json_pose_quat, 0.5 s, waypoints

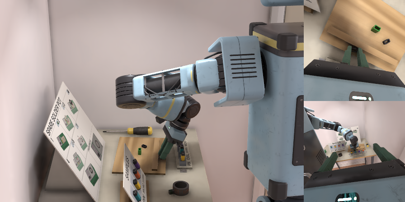R 278 -126 351, 20 97 -10, 98 -19 7, 110. L 336 376 25, -2 43 -90, 100 4 0, 19. Base. Camera -1276 701 955, 90 -16 -40, -17 -99 1
{"right": {"position": [0.278, -0.126, 0.351], "rotation": [0.406, -0.559, -0.489, -0.532], "gripper": 0.110}, "left": {"position": [0.336, 0.376, 0.025], "rotation": [0.161, -0.677, -0.702, -0.153], "gripper": 0.019}, "base": [0.000, 0.000, 0.000]}

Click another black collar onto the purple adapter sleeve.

{"left": {"position": [0.342, 0.366, 0.055], "rotation": [0.159, -0.686, -0.693, -0.155], "gripper": 0.010}}
